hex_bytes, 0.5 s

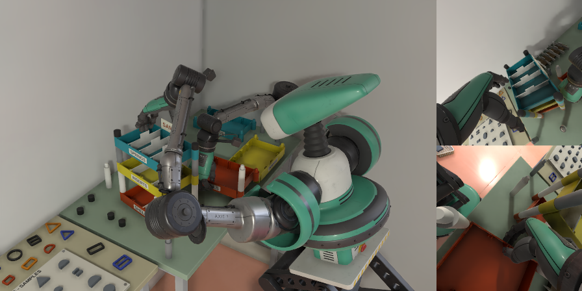R 5 922 1218, 22 90 37, -44 43 -79, 8, tips 15 34 124, 24 57 125, 6 58 125, -10 43 56, -22 42 51. L -126 644 1076, 0 100 0, 79 0 -62, 96, tips 15 12 123, 21 -106 124, 4 -106 125, -13 -107 122, -28 -104 102. Base. Camera 978, 2 53 84, 100 -3 0

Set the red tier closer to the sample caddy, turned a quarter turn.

7F884787E7F57F3821FFF800800800800800800800800800800800800800800800800800800800800800000800800800800800800800800800800800800800800800800800800
